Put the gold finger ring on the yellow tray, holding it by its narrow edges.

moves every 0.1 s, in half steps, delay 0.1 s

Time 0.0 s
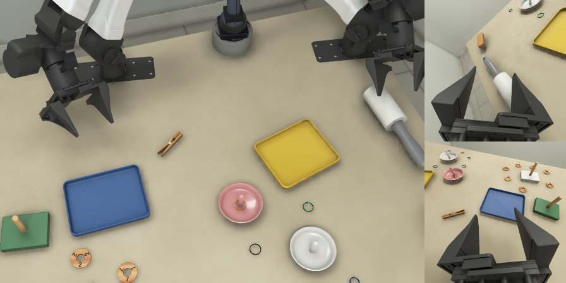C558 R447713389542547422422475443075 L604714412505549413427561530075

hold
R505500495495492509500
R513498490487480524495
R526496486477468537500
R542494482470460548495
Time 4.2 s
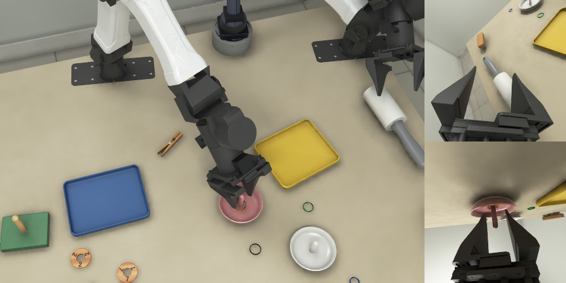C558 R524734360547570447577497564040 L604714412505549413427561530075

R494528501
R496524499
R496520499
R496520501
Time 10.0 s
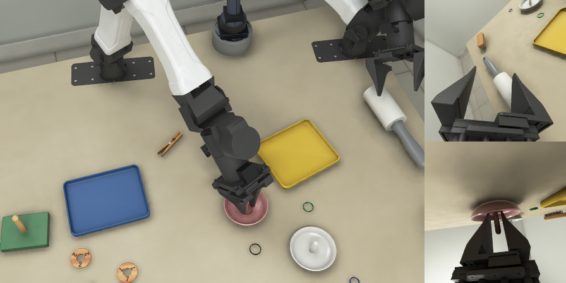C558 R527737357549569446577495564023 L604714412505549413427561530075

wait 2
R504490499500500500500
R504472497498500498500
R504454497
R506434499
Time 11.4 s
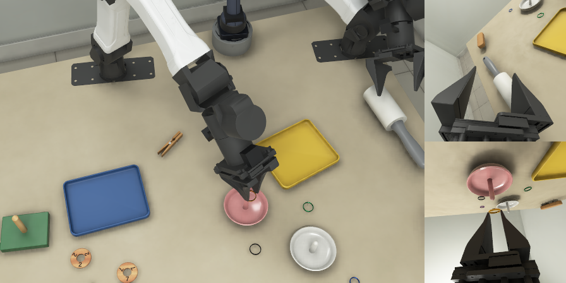C558 R528720357549569447577496564022 L604714412505549413427561530075

R516484518498492498500
R530488541498486500500
R545486565500482500500
R557490579500480500500
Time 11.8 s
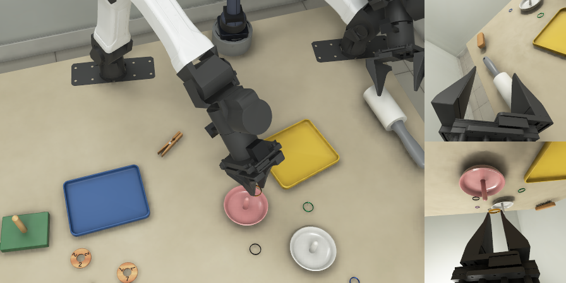C558 R532720361552569449573496568022 L604714412505549413427561530075

R568504586502478502500
R574522587502478502500
R572538589503476504500
R568556590503476506500
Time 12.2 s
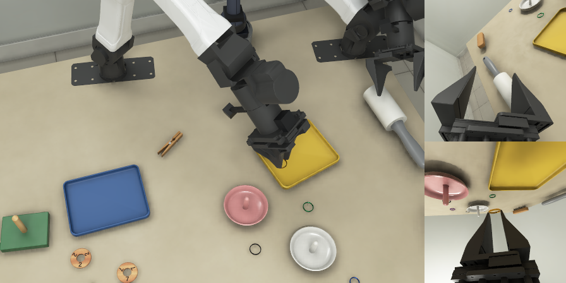C558 R546719377560568458561495579022 L604714412505549413427561530075

R552568576503476506500
R536570556501478504500
R519560536501486504500
R508546517
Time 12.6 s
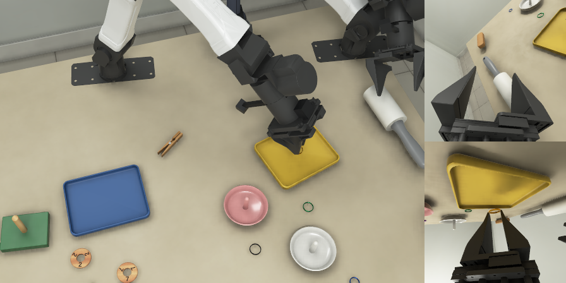C558 R556729390564570467549496587022 L604714412505549413427561530075

R505530507
hold
hold
hold
R499526504
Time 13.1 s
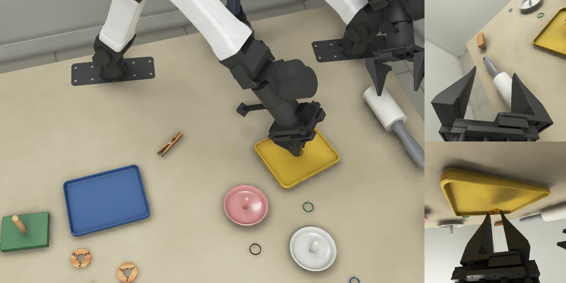C558 R557732391564570468548496587022 L604714412505549413427561530075

R497534504500500502500
R497534504
R498526502
R500522500
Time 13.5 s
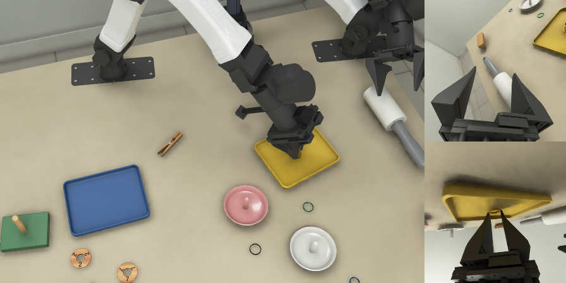C558 R556736391564570468549496587022 L604714412505549413427561530075

R500522502
hold
hold
hold
R494520503503500504511
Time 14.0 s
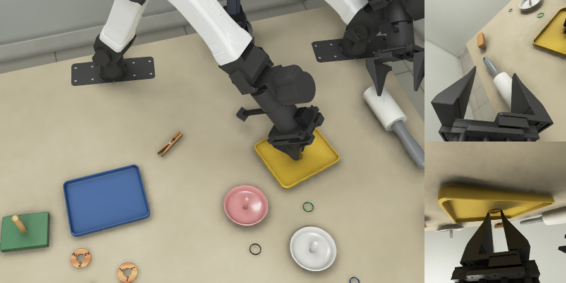C558 R557736391565569467548496587022 L604714412505549413427561530075

hold
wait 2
R498502502500500502500
R502466502498500498500
R497434504497502496524
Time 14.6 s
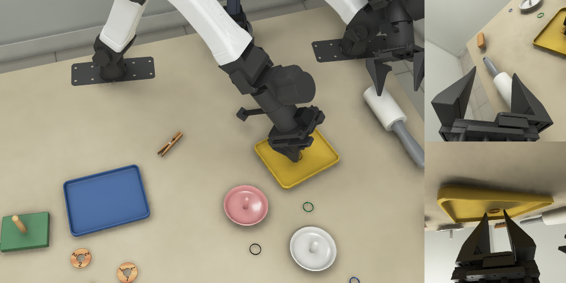C558 R557736391565569467548496587033 L604714412505549413427561530075

R487406510
R474398518497500494533
R461406525497500496500
R457428526500500498500
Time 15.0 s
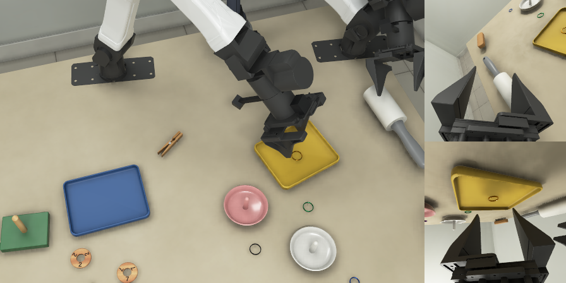C558 R553725393564570467549496587075 L604714412505549413427561530075

R459452524
R468476520
hold
R487500508
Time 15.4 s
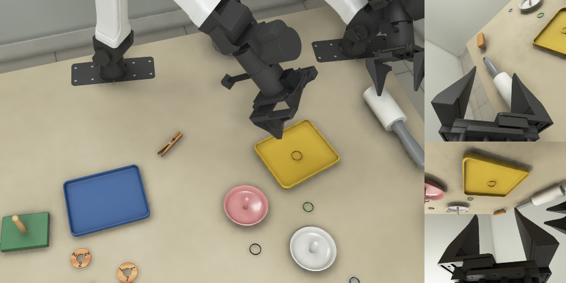C558 R547714396565568467549496587075 L604714412505549413427561530075

R491500507
hold
hold
hold
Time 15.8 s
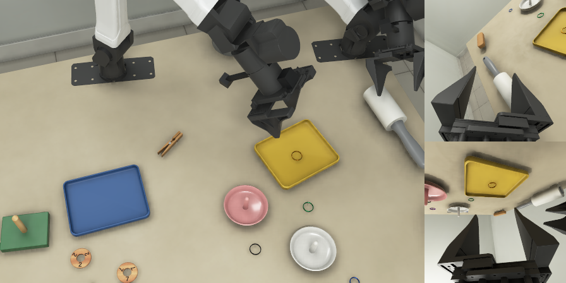C558 R546714396565569467549496587075 L604714412505549413427561530075

R493498505500500502500
hold
hold
hold
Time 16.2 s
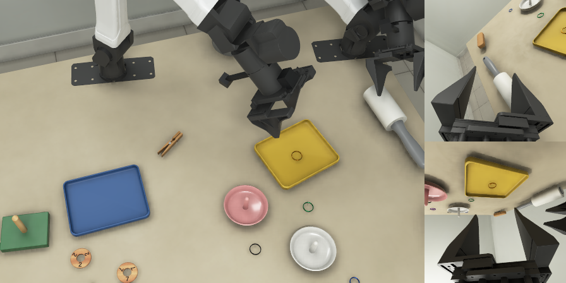C558 R546714396564569467549496587075 L604714412505549413427561530075

hold
